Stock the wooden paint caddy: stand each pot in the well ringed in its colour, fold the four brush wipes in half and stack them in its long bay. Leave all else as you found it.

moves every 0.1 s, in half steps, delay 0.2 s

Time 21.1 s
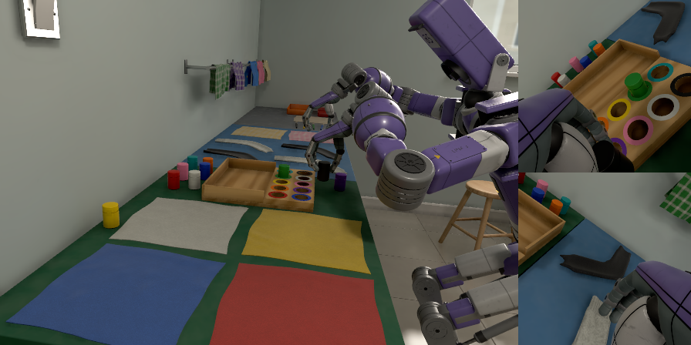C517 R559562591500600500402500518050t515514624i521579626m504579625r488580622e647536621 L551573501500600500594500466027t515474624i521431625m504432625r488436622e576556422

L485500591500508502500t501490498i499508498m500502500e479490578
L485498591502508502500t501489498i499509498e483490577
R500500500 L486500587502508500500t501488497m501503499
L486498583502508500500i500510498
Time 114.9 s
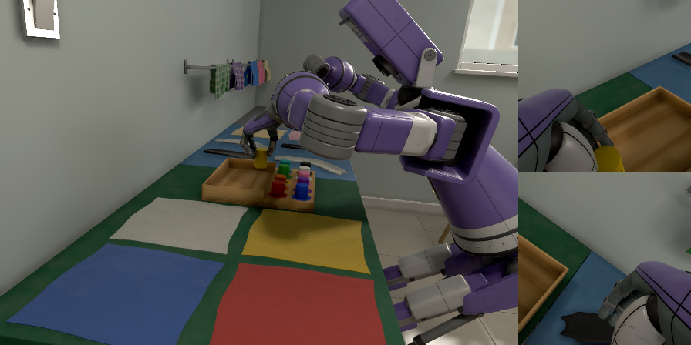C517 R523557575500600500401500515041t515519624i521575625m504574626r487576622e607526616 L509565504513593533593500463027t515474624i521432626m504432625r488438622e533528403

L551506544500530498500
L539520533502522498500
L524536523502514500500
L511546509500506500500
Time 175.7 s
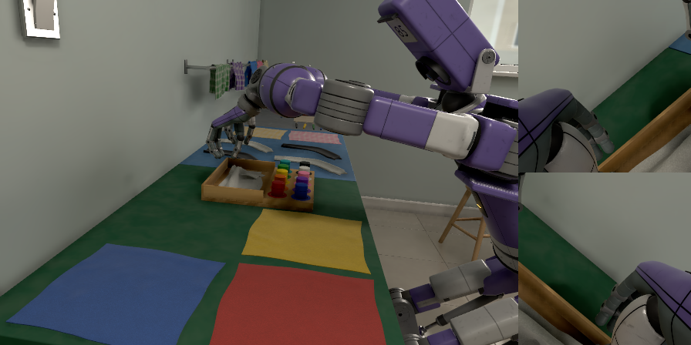C517 R490567545500600500400500502023t515528625i521565625m504566626r488566621e584530573 L484567499500600500596500472022t515472624i521435625m504435625r487434622e542523425

hold
hold
R503504492500502500500 L503498470
R506508483 L507494438
R509512471500504500500 L508490414e502490414
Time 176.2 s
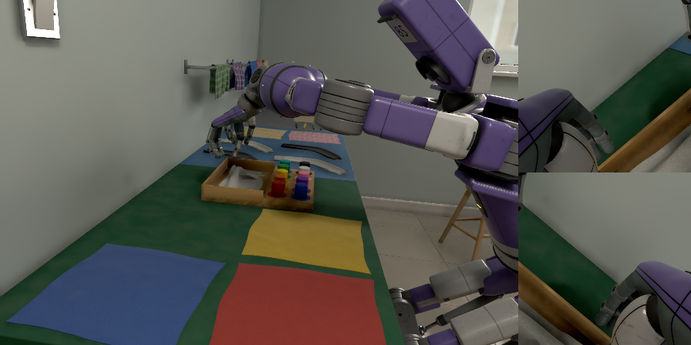C517 R490567545500600500400500502023t515528625i521565625m504566626r488566621e584530573 L484567499500600500596500472022t515472624i521435625m504435625r487434622e542523425

R510514463500506500500 L508490412e508492410
R513516457500506500500 L508492414e512492417
R514518451500506500500 L508492412
R516520449500508500500 L508492412
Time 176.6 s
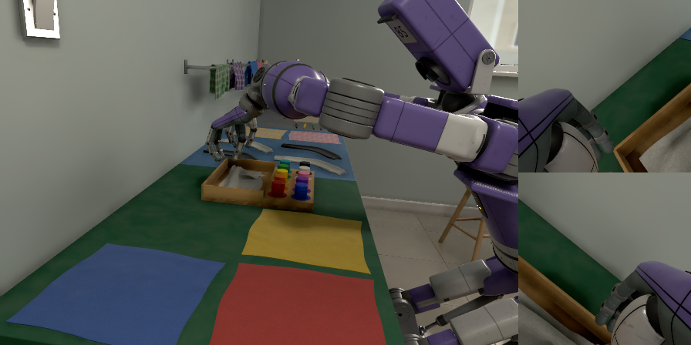C517 R492570539500600499400500505023t515528625i521565625m504566626r488566621e583531573 L485566484500600500596500472022t515472624i521435625m504435625r487434622e543522410

R516520448500508498500 L508492416
R516522449500508498500 L507494424
R514524449500508500500 L506494428
R513528457500506500500 L507494438e522500450
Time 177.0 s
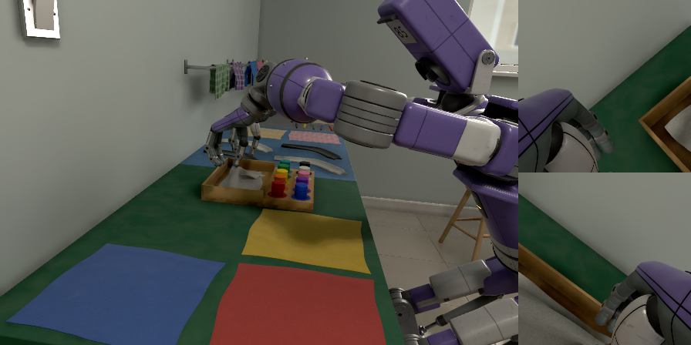C517 R495573529500600500400500510023t515528625i521565625m504566626r488566621e581532571 L487564467500600500596500472022t515472624i521435625m504435625r487434622e546522393

R510534463500504500500 L506494446e521498458
R507538473 L505496456e518498466
R504542480 L502498464e515502472
R503538488 L500498480
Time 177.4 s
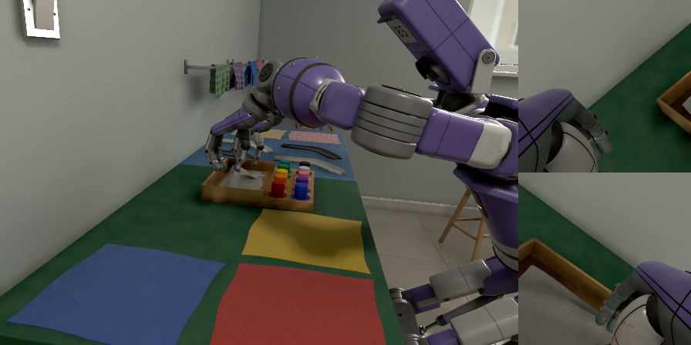C517 R498579520500600500401500515023t515528625i521565625m504566626r488566621e578534569 L488562454500600500596500472022t515472624i521435625m504435625r487434622e551522382

R503538492 L501498492
R501530494
R501526494
R501518494
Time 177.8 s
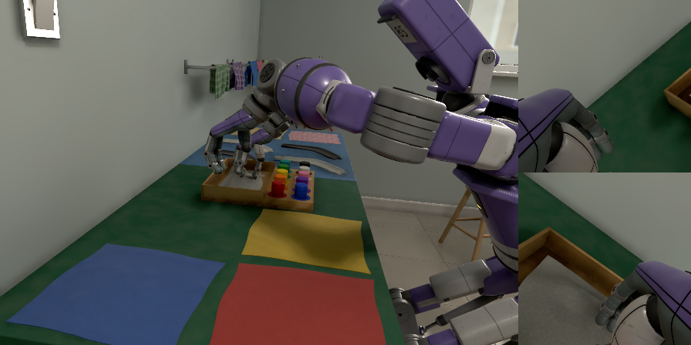C517 R499587517500600500401500515023t515528625i521565625m504566626r488566621e577537568 L489562449500600500596500472022t515472624i521435625m504435625r487434622e553522379

R502514496
Re500496500
R500502500
hold
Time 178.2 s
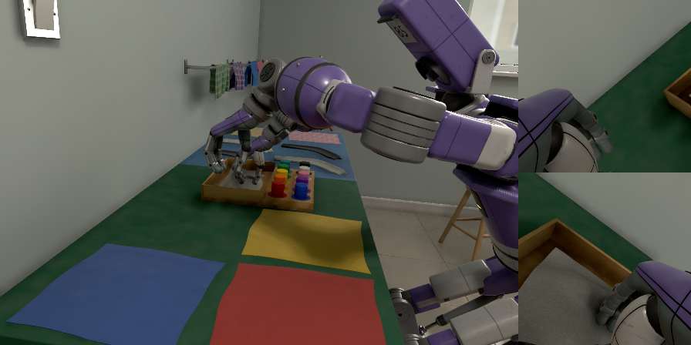C517 R499591516500600500401500515023t515528625i521565625m504566626r488566621e577539567 L489562449500600500596500472022t515472624i521435625m504435625r487434622e553522379

hold
hold
R501502506
R503502512
R502502516
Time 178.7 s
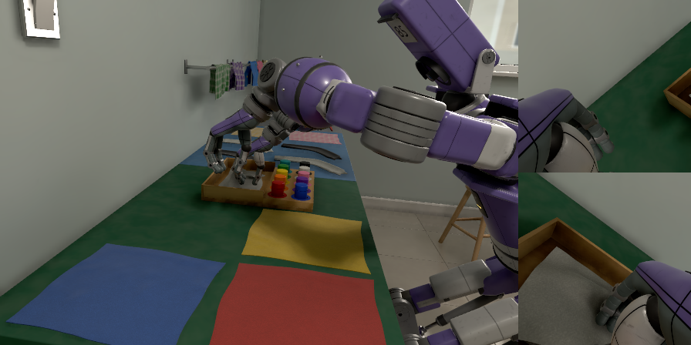C517 R499591516500600500401500515022t515528624i521565625m504566626r488566621e576539567 L489562449500600500596500472022t515472624i521435625m504435625r487434622e553522379

R502502516
R502502518
R504502519
R504502519
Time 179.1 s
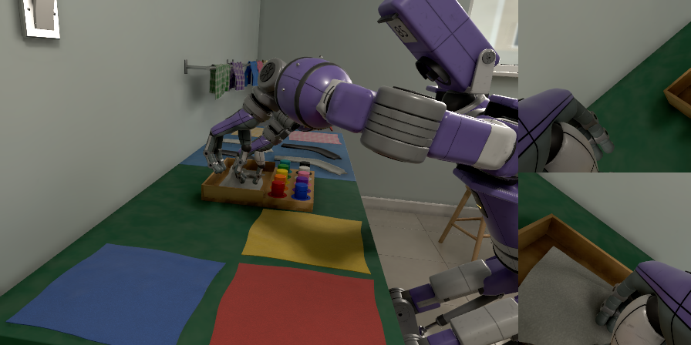C517 R499591519500600500401500515022t515528625i521565625m504566626r488566621e578539569 L489562449500600500596500472022t515472624i521435625m504435625r487434622e553522379

R502502518
R502502518
R502502520
R504502521
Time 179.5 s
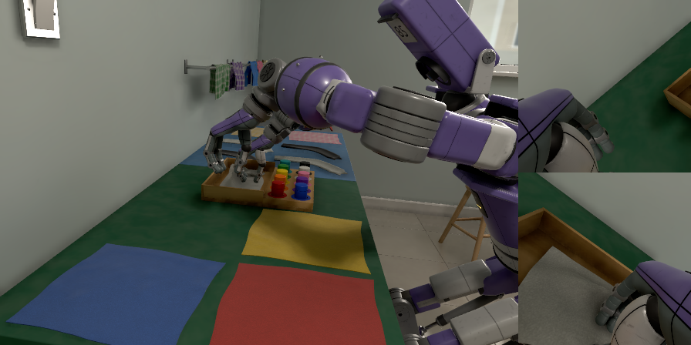C517 R500591522500600500401500515022t515528625i521565625m504566626r488566621e580539571 L489562449500600500596500472022t515472624i521435625m504435625r487434622e553522379

R502502518
R502502518m500499500
R502502518t499500500
R502502518
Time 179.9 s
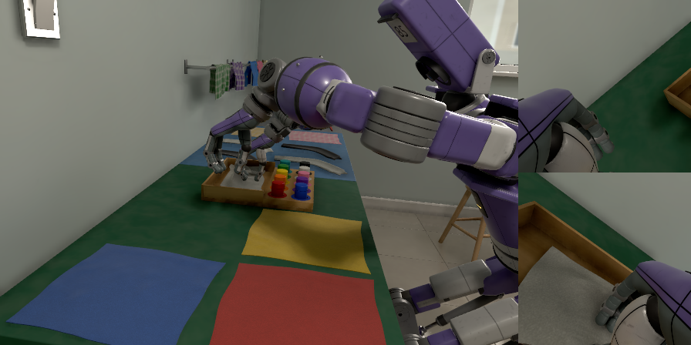C517 R501591526500600500401500515022t516528624i521565625m504566625r488566621e582539573 L489562449500600500596500472022t515472624i521435625m504435625r487434622e553522379

R502502518t498500499
R502502518
R502502514
R501500508t499499500
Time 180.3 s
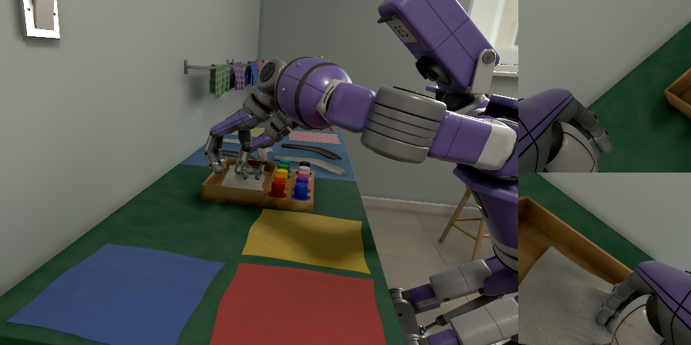C517 R501592530500600499401500515021t515529624i521565625m504565625r488566621e584539574 L489562449500600500596500472022t515472624i521435625m504435625r487434622e553522379

R500500504
Rt500499501m500501500
hold
hold
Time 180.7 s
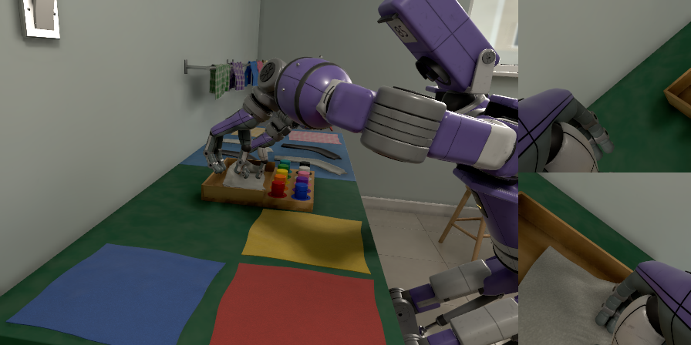C517 R501592532500600500401500515022t514528624i521565625m504565625r488566621e585539575 L489562449500600500596500472022t515472624i521435625m504435625r487434622e553522379

R498502496
R499502490
R498502486
R498502484t501500500e491494493
R496502483t502500500
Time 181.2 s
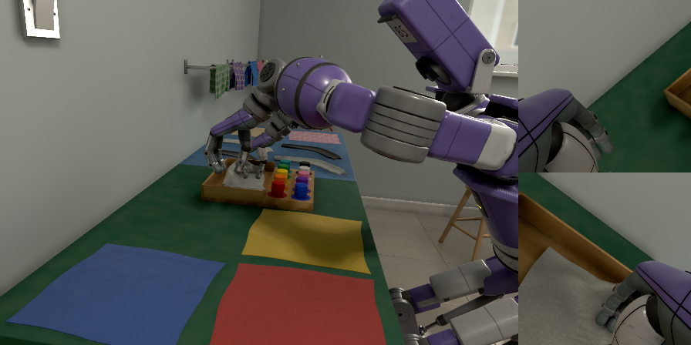C517 R501592531500600500401500515022t514528624i521565625m504566625r488566621e585539575 L489562449500600500596500472022t515472624i521435625m504435625r487434622e553522379

R496502481
R498502482
R498502482
R498502482t502499501
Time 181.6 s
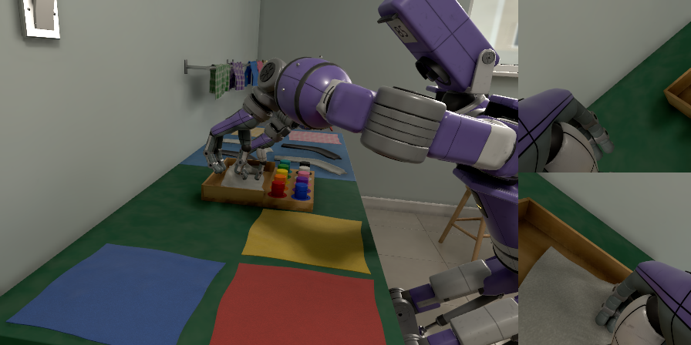C517 R501592528500600500401500515022t514528624i521565625m504566625r488566621e583539573 L489562449500600500596500472022t515472624i521435625m504435625r487434622e553522379

R496502481
R496502481
R498502482
R498502484
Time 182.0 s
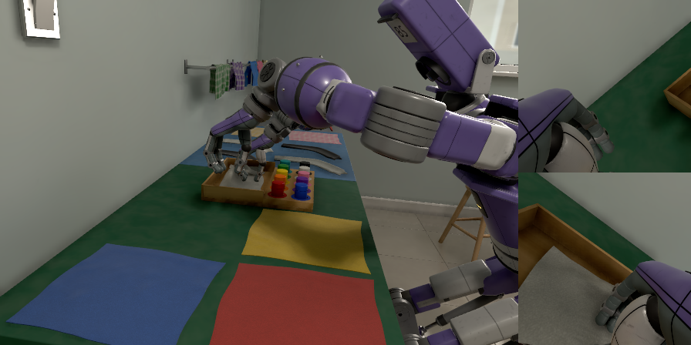C517 R500591524500600500401500515022t515528625i521565625m504566625r488566621e581539571 L489562449500600500596500472022t515472624i521435625m504435625r487434622e553522379

R498502482
R496502481t501500500
R498502482
R498502484
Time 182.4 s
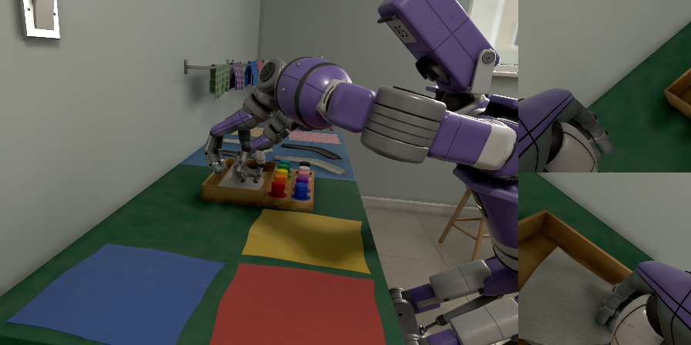C517 R500591520500600500401500515022t515528625i521565625m504566625r488566621e579539570 L489562449500600500596500472022t515472624i521435625m504435625r487434622e553522379

R498502484
R497502488t501499499
R497502488
hold
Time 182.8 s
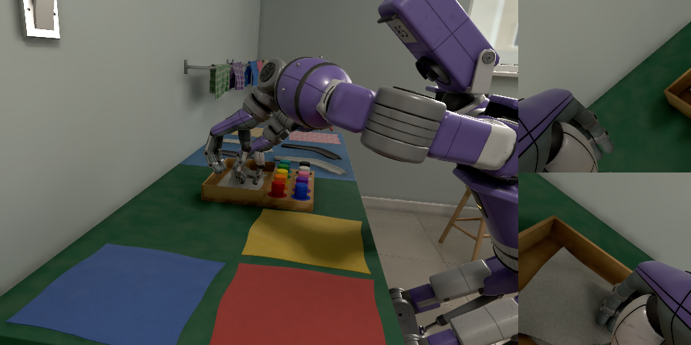C517 R499591517500600500401500515022t515528625i521565625m504566625r488566621e577539568 L489562449500600500596500472022t515472624i521435625m504435625r487434622e553522379

hold
Rr500498500
Rt500505499i500497499m500498499r500494500
Rt500509498i500495499m500497499
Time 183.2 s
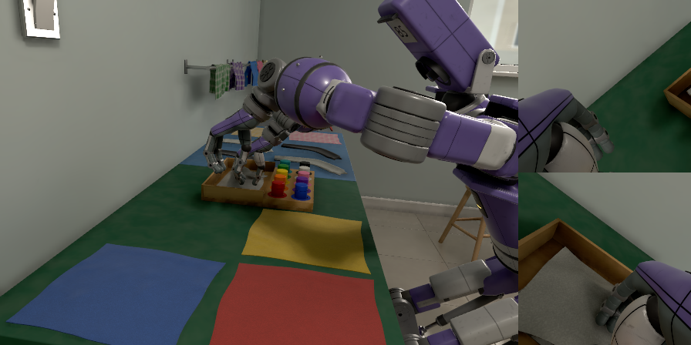C517 R499592515500600500401500515023t515528624i521565625m504566625r488566621e576539567 L489562449500600500596500472022t515472624i521435625m504435625r487434622e553522379

R500494498t500506499i500498499m500499499r500499500
R500482498t500494501i500507501m500507501r500509501e500484500
R500470500t500483502i500516501m500514501r500515500
R500462502t500481502i500516501m500514501r500511500
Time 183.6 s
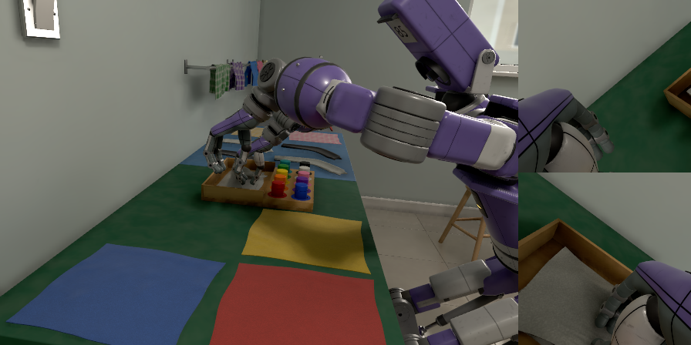C517 R499591515500600500401500515014t516534622i521562624m504564624r488562622e576539567 L489562449500600500596500472022t515472624i521435625m504435625r487434622e553522379

R503466510500496502500r500511499
R506474519500488504500
R509486529499480506500i500501500r500504500
R508494533499476508500
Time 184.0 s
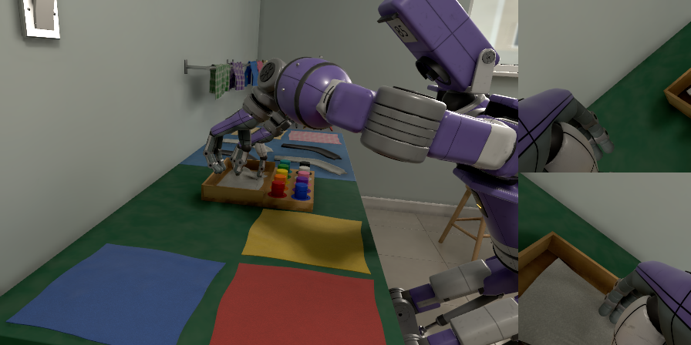C517 R499584516499600500401499513049t515515625i521579626m504579626r488578622e577536567 L489562449500600500596500472022t515472624i521435625m504435625r487434622e553522379

R510500537499474508500
R510500539499474508500
R510500537499476508500
R510500535499476508500
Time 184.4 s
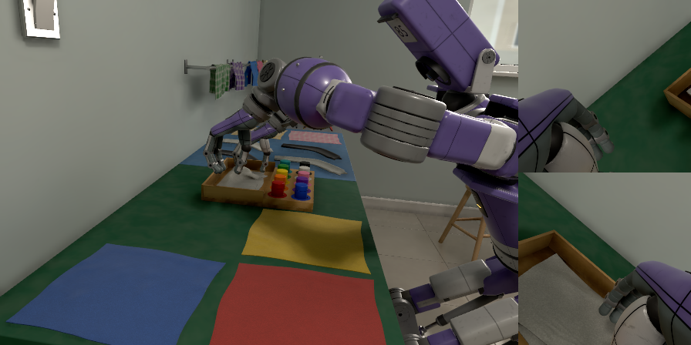C517 R501583523494600499400494495051t515514625i521579626m504579626r488580622e584536574 L489562449500600500596500472022t515472624i521435625m504435625r487434622e553522379

R512500538499474508500
R510502537499474508500
R508506533499478508500
R509510527499480506500
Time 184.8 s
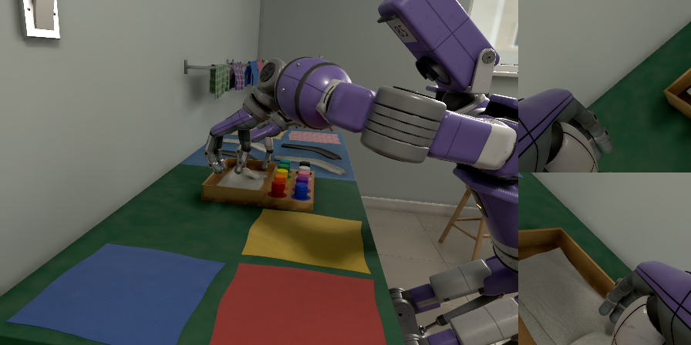C517 R503583531489599497403488478051t515514625i521579626m504579626r488580622e593538580 L489562449500600500596500472022t515472624i521435625m504435625r487434622e553522379

R506516517500486504500e519500510
R505524511
R502526504
R502526502
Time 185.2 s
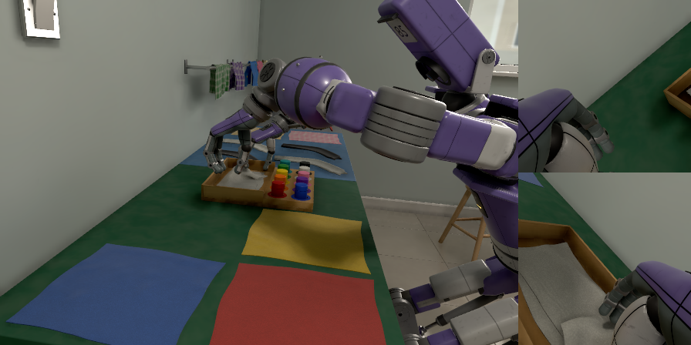C517 R504585535485599495407484467051t515514625i521579626m504579626r488580622e599539584 L489562449500600500596500472022t515472624i521435625m504435625r487434622e553522379

R502524500
R502518500
R500510500
hold
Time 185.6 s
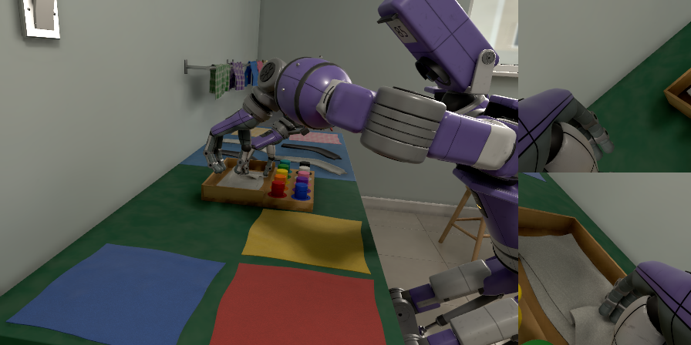C517 R505590536485599495407484466051t515514625i521579626m504579626r488580622e599540584 L489562449500600500596500472022t515472624i521435625m504435625r487434622e553522379

hold
R500504500
R500502500
R500502504t499501499
R499502508
R501502512
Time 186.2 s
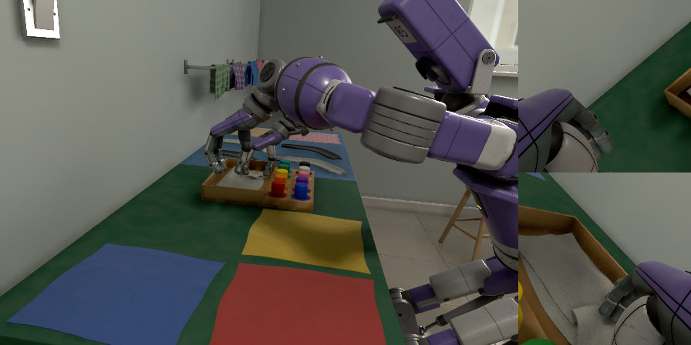C517 R505590536486599495407485466050t515514625i521579626m504579626r488580622e599541584 L489562449500600500596500472022t515472624i521435625m504435625r487434622e553522379

R501500512
R501500510
R501500510t500499501
R501500512
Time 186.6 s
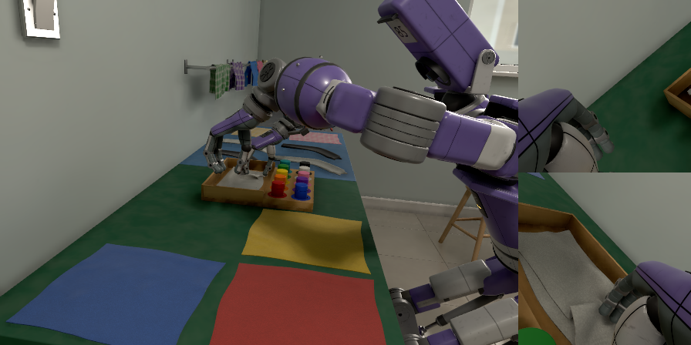C517 R505590538485599495407484466049t515515624i521579626m504579626r488580622e600541584 L489562449500600500596500472022t515472624i521435625m504435625r487434622e553522379

R501500512
R501502512t500499500
R501502512
R501502512
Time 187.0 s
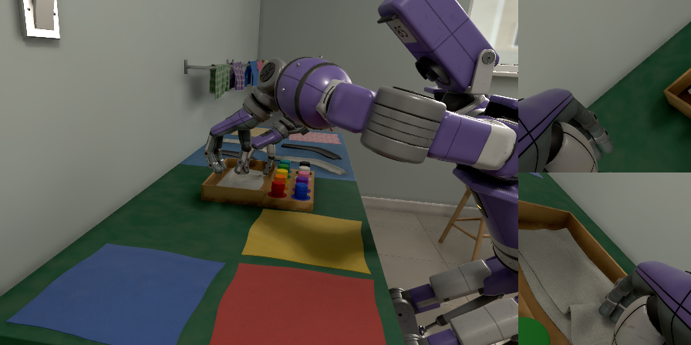C517 R505590540485599495407484466050t515515625i521579626m504579626r488580622e601541585 L489562449500600500596500472022t515472624i521435625m504435625r487434622e553522379

R501502512
R501502510
R501502510t499498500
hold
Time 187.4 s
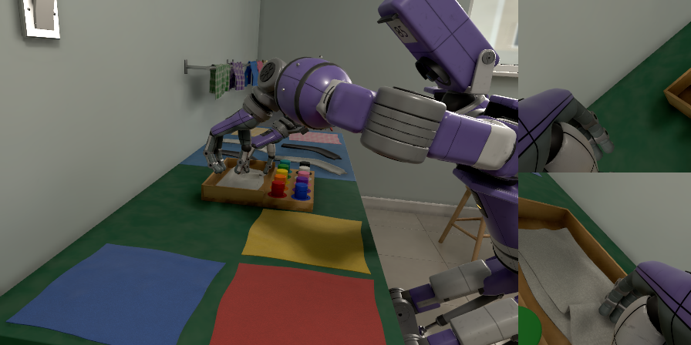C517 R505590543485599495407484466050t515515624i521579626m504579626r488580622e602541585 L489562449500600500596500472022t515472624i521435625m504435625r487434622e553522379

hold
hold
L502502520t500506500i500494500m500494500r500494500
L503506543500498500500t500511500i500488500m500489500r500489500
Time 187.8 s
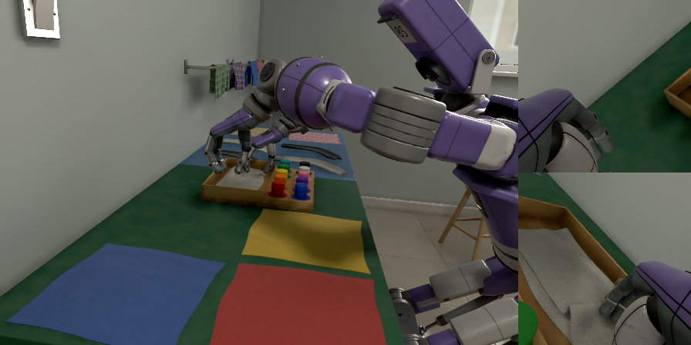C517 R505590544485599495407484466050t515515624i521579626m504579626r488580622e602541585 L489562449500600500596500472022t515472624i521435625m504435625r487434622e553522379

L505508563500496500500t500513500i500487500m500487500r500488500
L506508573500494500500r500492500
L507508581500494500500e472490565
Rt499498500 L506510587500494500500e476488572
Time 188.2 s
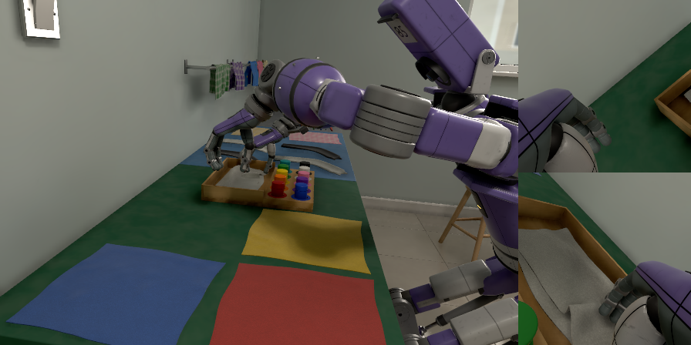C517 R505590544485599495407485466050t515514624i521579626m504579626r488580622e602541585 L490563458500600500597500474045t515483624i521423626m504423625r487423622e550522384

L506510589500494500500e477490576
L506512587500494500500
L506518585
L506526585500498502500
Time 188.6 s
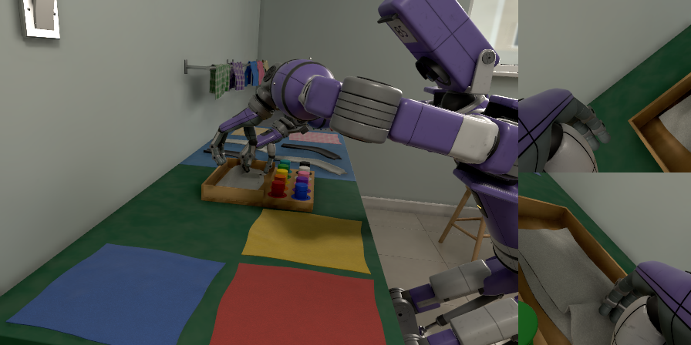C517 R505590544485599495407485466050t515514624i521579626m504579626r488580622e602541585 L491565476501600500598499479050t515486624i521421626m504421625r487421622e545520399

L507534583
L505538579e493516576
L505542577e498518572
L504540569e500520566
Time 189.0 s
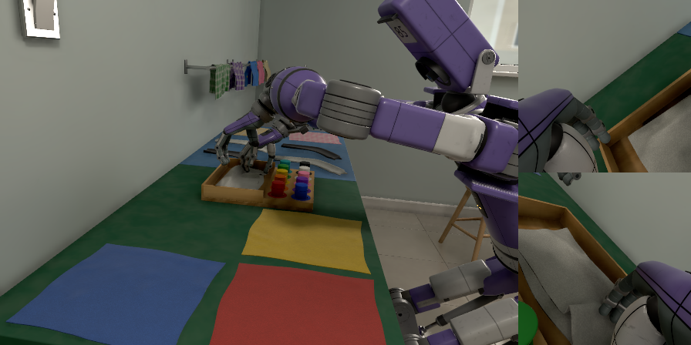C517 R505590544485599495407485466050t515514624i521579626m504579626r488580622e602541585 L492570493500600500598500480050t515486624i521421626m504421625r487421622e542523414

L504542555502500500500e502520551
L504546537
L502548520
L501548510
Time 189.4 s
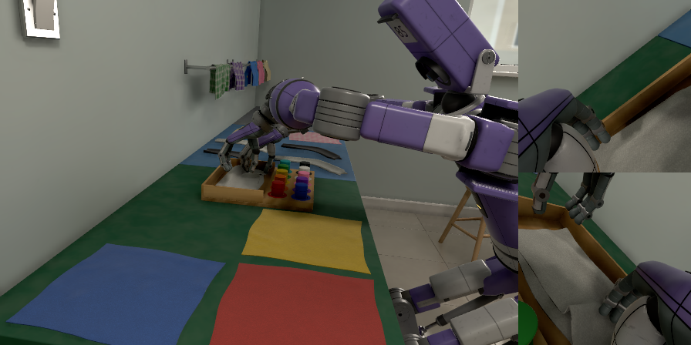C517 R505590544485599495407484466051t515514624i521579626m504579626r488580622e602541585 L493578505500600500598500480050t515486624i521421626m504421625r487421622e542527428

Rt500499500 L500542502
L498534500
L498526500
L500518500
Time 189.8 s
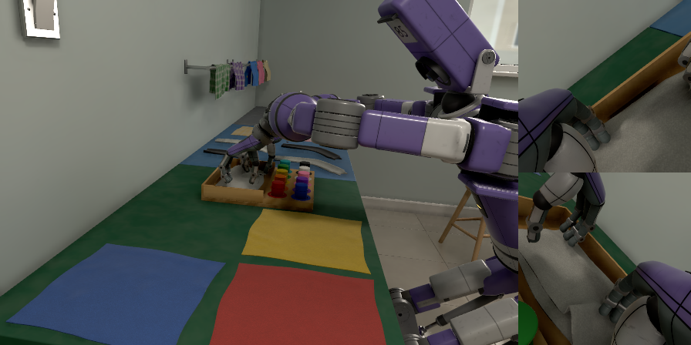C517 R505590544485599495407485466051t515514624i521579626m504579626r488580622e602541585 L493588508500600500598500480050t515486624i521421626m504421625r487421622e542532431

L500508500
L500504500
hold
hold
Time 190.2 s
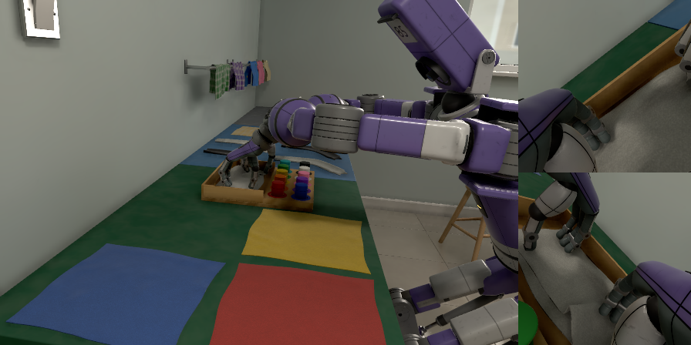C517 R505590544485599495407485466050t515514624i521579626m504579626r488580622e602541585 L493591508500600500598500480050t515486624i521421626m504421625r487421622e542534431

L500500496
L501500494
L499502492
L499502490
L499502488
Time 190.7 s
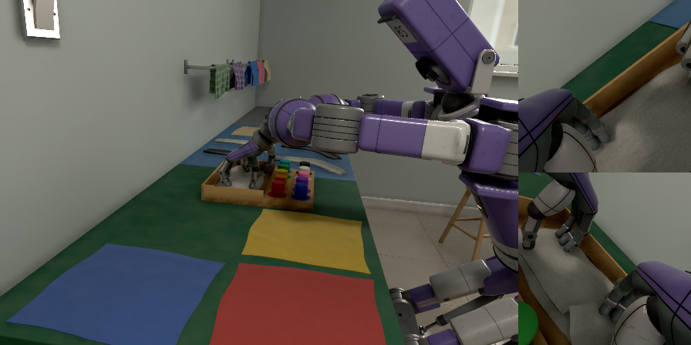C517 R505590544485599495407485466050t515514624i521579626m504579626r488580622e602541585 L493591507500600500598500480050t515486624i521421626m504421625r487421622e542534430

Rt500500501 L499500488
L499500488
L499500488
Rt501499500 L499502490
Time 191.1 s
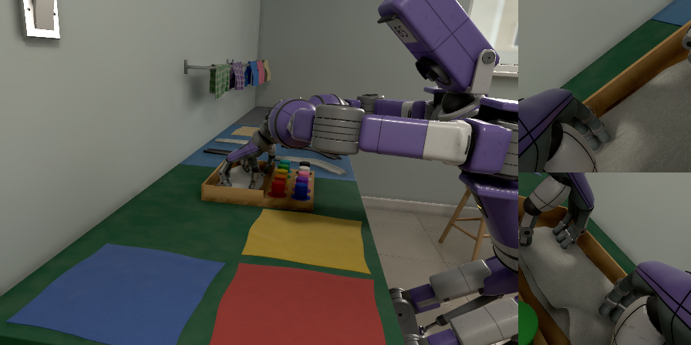C517 R505590544485599495407485466050t515514625i521579626m504580626r488580622e602541585 L493591505500600500598500480050t515486624i521421626m504421625r487421622e541534428

L499502492
hold
hold
hold
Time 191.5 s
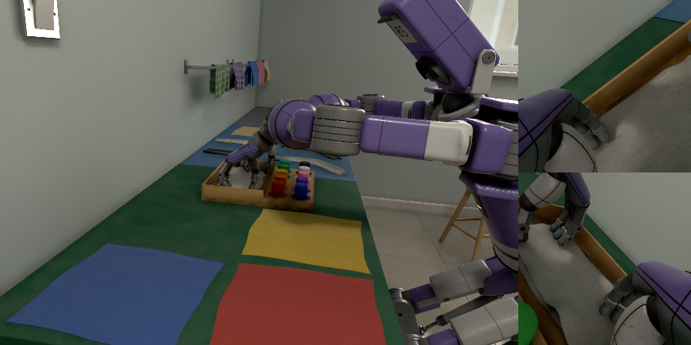C517 R505590544485599495407485466050t515514625i521579626m504580626r488580622e602541585 L493591503500600500598500480050t515486624i521421626m504421625r487421622e541534426

R498482500500502500500t500502500i500497500m500497500r500498500 L500480498t500497500i500502500m500502500r500502500e500482498
R498462500500502498500t500506499m500498499r500494500 L499458494t500492500i500504500r500506500e501470494
R498440500500504498500t500502500i500498500m500498500r500498500 L499436492t501486498i500508499m500504499
R498430498500506496500 L499426490t500501500i500501500m500501500r500500499
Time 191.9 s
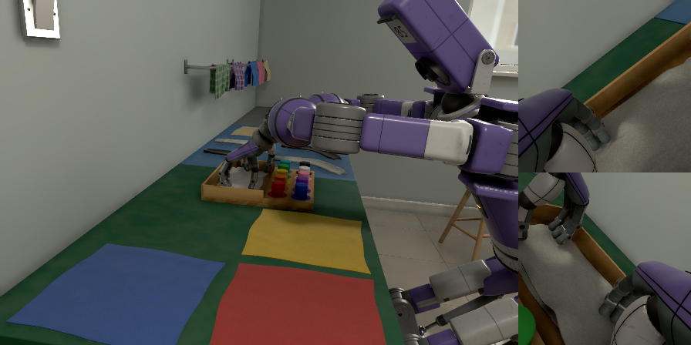C517 R505588544486599495407485467048t515515625i521578626m504578626r488579622e602541585 L493589503500600500598500480048t515484624i521422626m504422625r487422622e541533426

R501432488500506496500t500499500e489470495 L504426482i500498500r500497500
R507440477500506496500e491470495 L510436469t499507501
R517458456500510496500 L518456448
R525478440500512496500 L528480433500502500500
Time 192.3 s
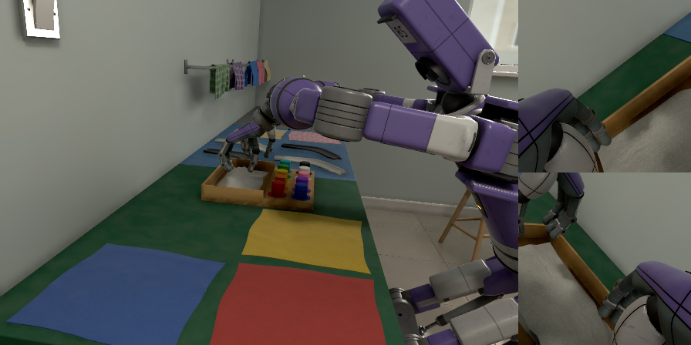C517 R505575543488599496405487470045t515517624i521577626m504577626r488577622e601536585 L493575499500600500598500480043t515482624i521424625m504423625r487423622e542526423

R531490427500512496500 L531492421
R531494423500512496500 L534496417500502500500e514488413
R533496419500512498500 L536498416
R533498419500512498500 L536498416500502500500
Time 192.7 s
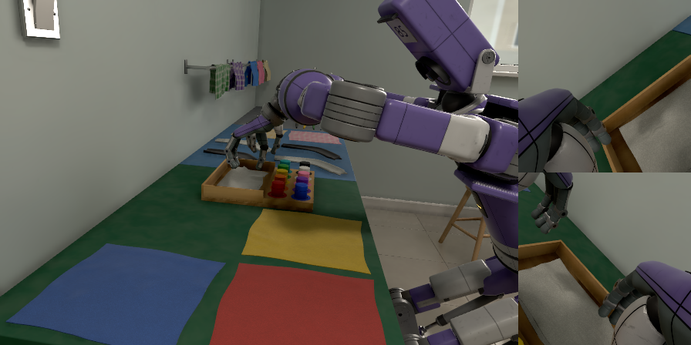C517 R511571530491600497403490478045t515517624i521577626m504577626r488577622e599533583 L499570485499600501598501479045t515483624i521423625m504423625r487423622e543522409

R533498419500512496500e461484475 L536498416
R531498421500512496500e455480469 L536498418
R533498421500512496500e452484464 L536498418498502500500
R533498419500512496500e448486460 L536496416
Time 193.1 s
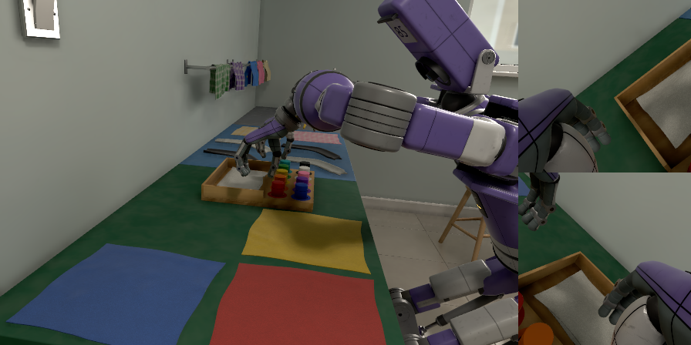C517 R517570514492600498401492487045t515517624i521577626m504577626r488577622e592530580 L506570468499600501598502478045t515483624i521423625m504423625r487423622e548522390

R533498419500512496500e445482451 L536498416
R531496421500510498500e446482445 L534498417500502500500
R533496421500510498500e447478439 L534498417
R533498419500512496500 L536500416
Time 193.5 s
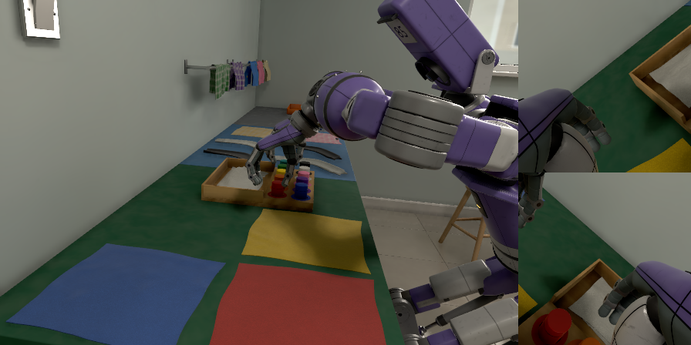C517 R524569497494600499400494495045t515517624i521577626m504577626r488577622e582527571 L514569451498600500597502477045t515483624i521423625m504423625r487423622e557523373

R533496419500512496500 L536496416
R533498421500512496500 L536498416500502500500
R531504427500512496500 L533500421
R528510435500510496500 L533506427
